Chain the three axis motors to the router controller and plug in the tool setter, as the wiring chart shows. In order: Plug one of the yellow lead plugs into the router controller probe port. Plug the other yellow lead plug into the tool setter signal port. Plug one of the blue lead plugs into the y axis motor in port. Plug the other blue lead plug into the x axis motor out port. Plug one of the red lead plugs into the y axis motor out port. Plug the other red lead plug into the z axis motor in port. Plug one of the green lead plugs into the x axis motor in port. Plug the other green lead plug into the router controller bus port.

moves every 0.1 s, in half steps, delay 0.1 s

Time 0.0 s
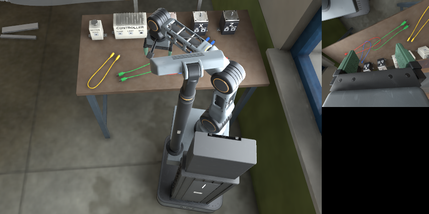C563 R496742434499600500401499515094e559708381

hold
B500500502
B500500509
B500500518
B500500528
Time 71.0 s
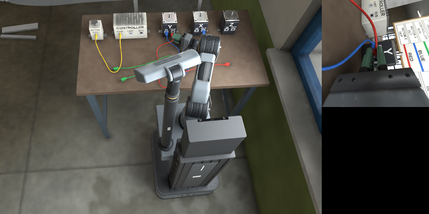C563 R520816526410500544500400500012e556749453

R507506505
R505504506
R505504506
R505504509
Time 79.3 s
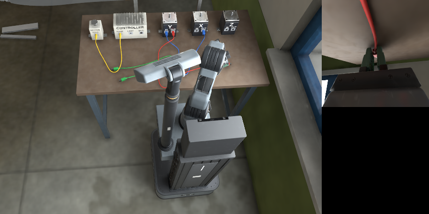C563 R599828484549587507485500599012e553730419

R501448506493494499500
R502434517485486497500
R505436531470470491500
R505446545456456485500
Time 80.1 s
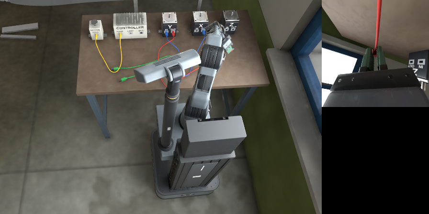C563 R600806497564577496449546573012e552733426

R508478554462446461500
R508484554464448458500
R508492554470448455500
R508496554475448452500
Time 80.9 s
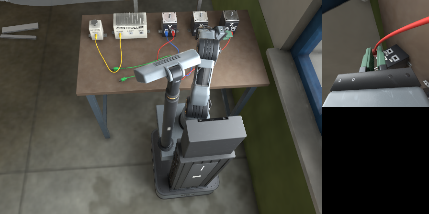C563 R604802521592523533474596505012e551739440

R503538550499462462500
R501542540500474475500
R502532526502486486500
R501516511502494495500
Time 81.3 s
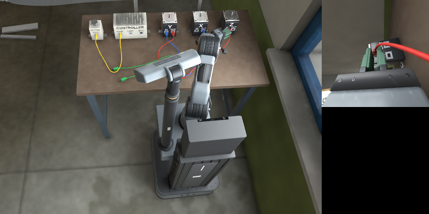C563 R605810531584501554499600499012e554746449

R501506502
hold
hold
hold
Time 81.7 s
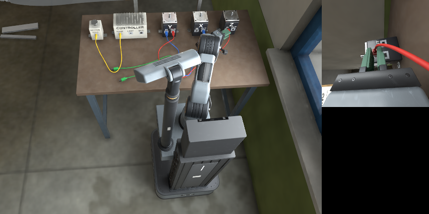C563 R605811532583500556500600500012e554747450

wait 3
R500502500
R500506500
R501508502
R501510502
R500510500
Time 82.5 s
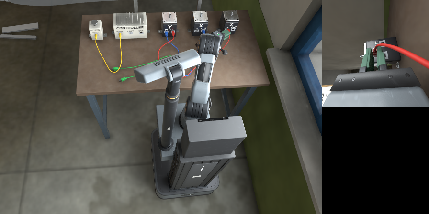C563 R605812532583500556500600500012e555748451

R500510500
R501510502
R502510504
R502510504
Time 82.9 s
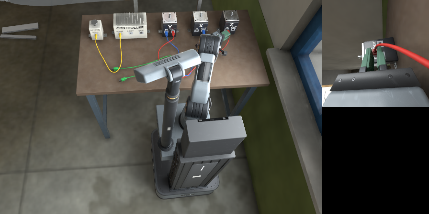C563 R605814532583500556500600500012e555749452

R500510504
R500510504
R500508504
R501506506
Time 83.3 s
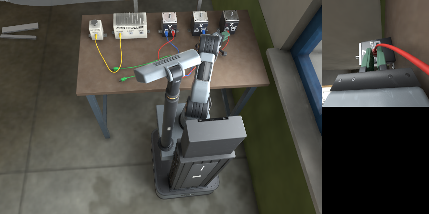C563 R605816533583500556500600500012e555751454

R498504510
R499502512
R499500512
R500500513
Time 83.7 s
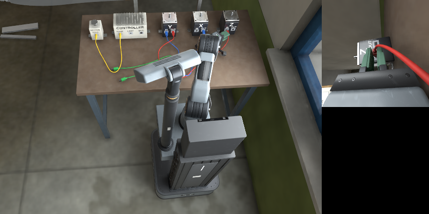C563 R605817535583500556500600500012e555752455

R501500515
R499500516
R500500518
R499500521
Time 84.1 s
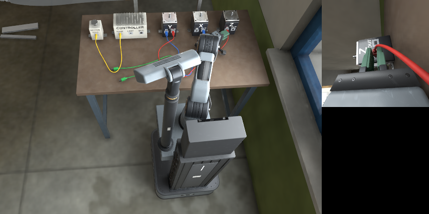C563 R605817536584500555500600500012e555753456

R501500524
R500500518
hold
R501500515
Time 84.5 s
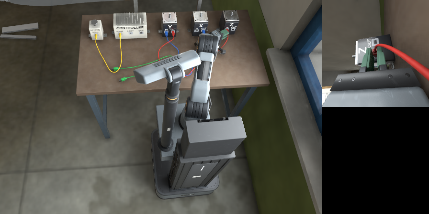C563 R605817537584500554500600500012e555753457

R502500512
R502500508
hold
hold
R502500504
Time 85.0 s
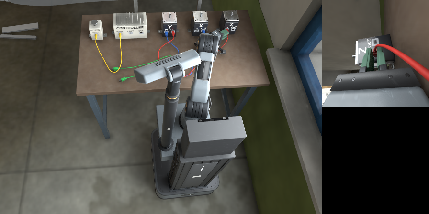C563 R605817537584500555500600500012e555753457

R499500498498496501510
R499500498498498501509
hold
hold
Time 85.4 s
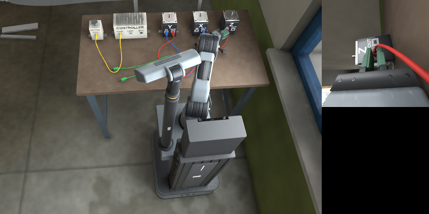C563 R605817537583500556500600500012e555752456

hold
hold
R499500498
R489500492
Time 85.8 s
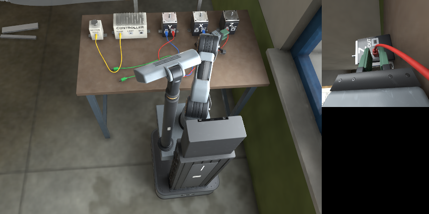C563 R605817537583501556500600500021e555752456

R479492482500498500500
R473468469499490507500
R471444457498484514500
R453436444497476524500
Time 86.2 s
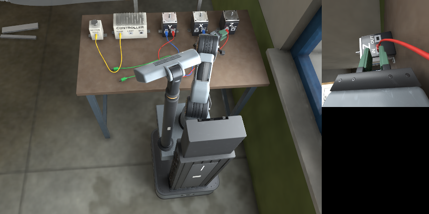C563 R599811531579505561495600499021e552744447

R431444437493470531513
R409462434488470533500
R397482436484470531500
R388496441482470530500
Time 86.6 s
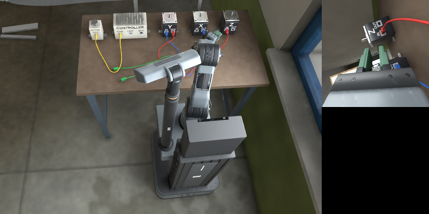C563 R581803517560526575474596488025e547730420

R386500442479470529500
R385500443475470526500
R382500442474470523500
R380502443473468521500
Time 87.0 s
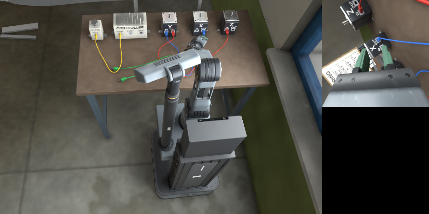C563 R556803505536548580461586466034e547728398

R381504445471466522500
R383504448472464519500
R386504451473464518500
R387506453473462517500
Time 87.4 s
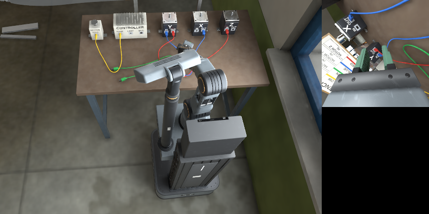C563 R535803494512565575461573443034e550728388

R386506451470460516500
R381508449469458514500
R377510447469456514500
R377512445467456515500
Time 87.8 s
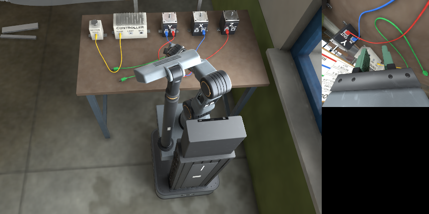C563 R507805482482581556477552417034e553729387

R377512445467456515500
R376512447467454515500
R376512447466454513500
R377512447465456511500
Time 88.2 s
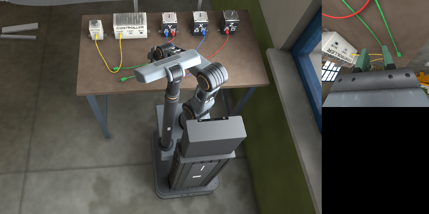C563 R481808471460588526503529404034e548728398

R377512447464458510500
R383518448466460509500
R392524453469464505500
R413532462477472503500
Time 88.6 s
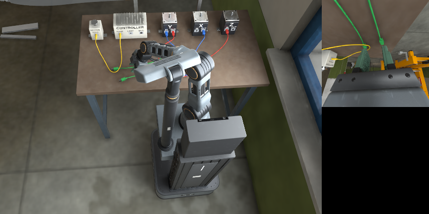C563 R456811460453588492529507405034e534730411

R439538473485482501500
R467530484490490503500
R483518493
R492506497
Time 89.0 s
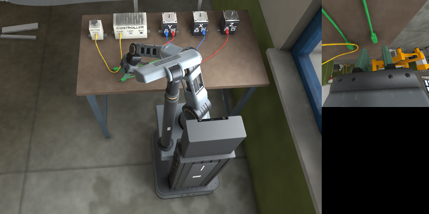C563 R448817456454587481538500407034e526732417

hold
hold
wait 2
R504510503499494498491
R508520503499488498500
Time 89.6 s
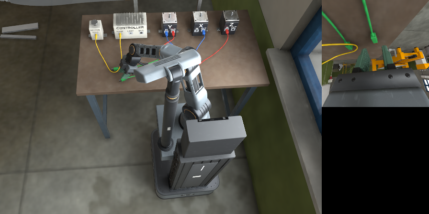C563 R447818456454587481538500408034e525733418

R506528503500490500500
R504532500
R503532501
R500528500500500500500
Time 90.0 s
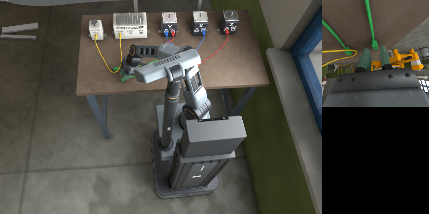C563 R448824456455587478543500410025e523734420

R500520500
R500512500
hold
hold
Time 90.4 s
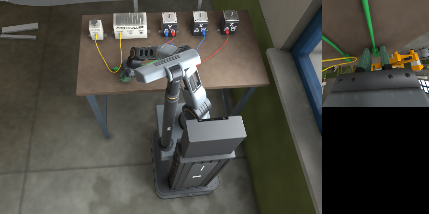C563 R448828456455587478543500410025e521735421

R500500500500500500475
hold
hold
hold
hold
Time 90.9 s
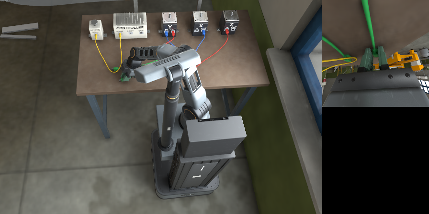C563 R448828456455587478543500410013e521735421

hold
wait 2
R500488500
R503472501
R513452507504506503500
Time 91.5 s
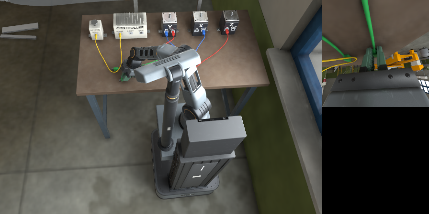C563 R448826456455587478543500410012e523734420

R529440517509514504500
R560442534520526508500
R591454550530538509500
R607462559536548508500
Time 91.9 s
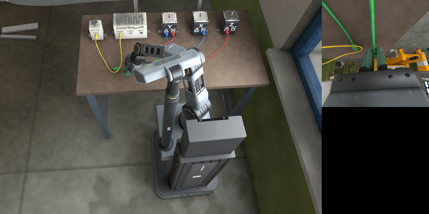C563 R458815462449586494530511405012e536729410

R611468562540550504500
R613470565543552500500
R611472562541552497500
R588478549532542497500
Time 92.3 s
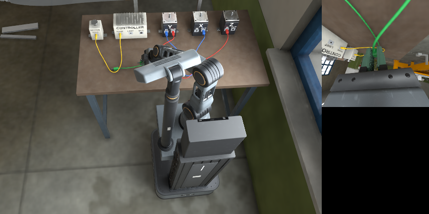C563 R482808475453580537493539408012e550728394

R562488537524528494500
R549492533520524494500
R547492530518524495500
R548492527518522495500
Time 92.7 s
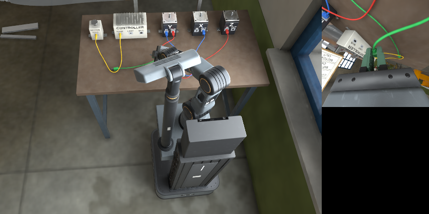C563 R495805482466573560476555420012e553728390

R546492528517522493500
R546494528516522492500
R546494528516522492500
R546494528516522492500
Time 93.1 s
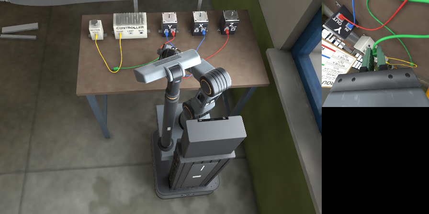C563 R506803488481566573467566432012e552729389

R549494529515524490500
R573496545522536482500
R600496563532548474500
R612496572535554468500
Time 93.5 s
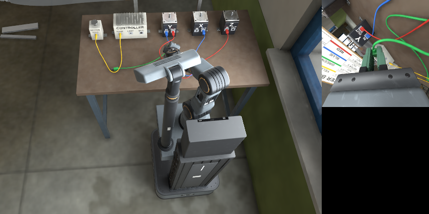C563 R520802497505555583461578451012e549728395

R614498576533556465500
R611500575529556460500
R610504573523556458500
R599512573518554457500
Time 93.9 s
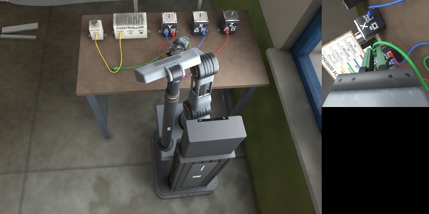C563 R544802512551528581471595485012e539730418

R583522572514552457500
R547534561509542466500
R516540544505530475500
R499530523502516486500
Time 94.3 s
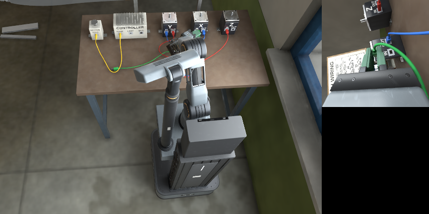C563 R558807526579504561495600500012e533743444

R497516511499508494500
R500504504
hold
R500502500500500500500
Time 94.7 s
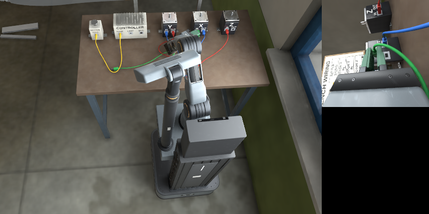C563 R558810529583500556500600500012e532746448

hold
hold
hold
hold
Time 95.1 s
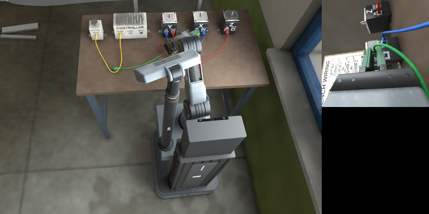C563 R558810529583500556500600500012e532746448

hold
R501504502
R501508502
R501516502
R501522502
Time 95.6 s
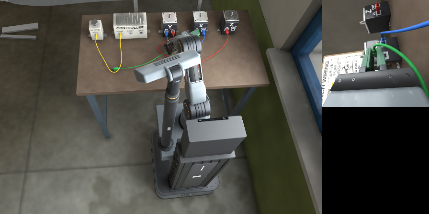C563 R558812529583500556500600500012e532747449

R500524504
R500522504
R500516504
R500510504
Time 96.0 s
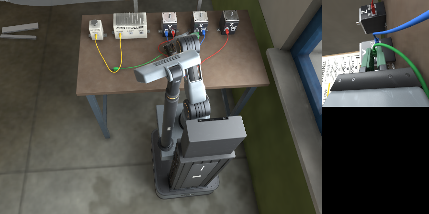C563 R558817530583500556500600500012e531750452

R499504503
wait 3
R501502502
R500502504
R500500509
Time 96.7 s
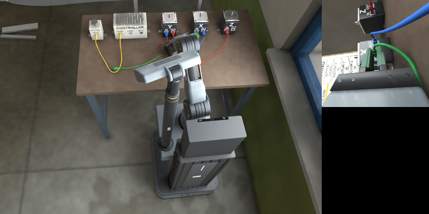C563 R558817530583501556500600499012e531751452

R499500512
R499500512
R499500512
R500500513
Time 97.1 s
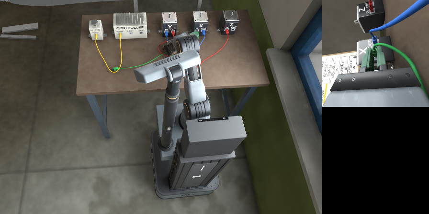C563 R558817533583501556500600499012e531752454

R498500514502500499500
R498500514
R499500516
R499502519
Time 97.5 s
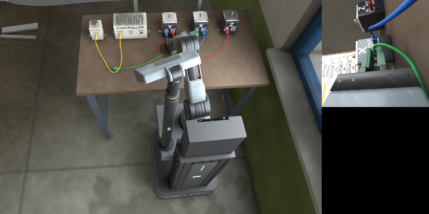C563 R557817534583501555500600499012e530753454

R499502519
hold
R500500509
R499500503
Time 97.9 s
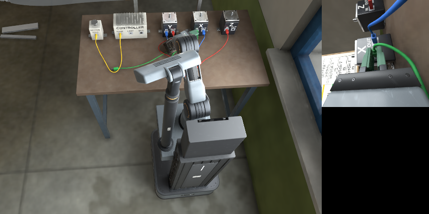C563 R557817535584501555500600499012e530753455

R500500500
hold
R500500500
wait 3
R501500497502498499510
R501500497502498499509
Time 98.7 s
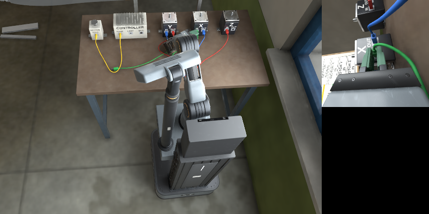C563 R557817535583501555499600499012e530753455

hold
R499500498501500497500
hold
hold
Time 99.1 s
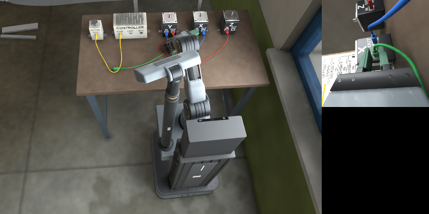C563 R557817535583500556500600500021e530753455

R499500498
R490500494
R480494483501500502500
R474472471499502507500
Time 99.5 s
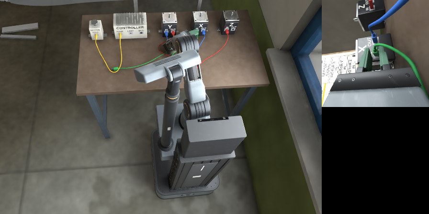C563 R555817533583500556500600500021e529752454

R468446460500504513500
R454436452499508523500
R436438446497510533513
R416458447496512540500
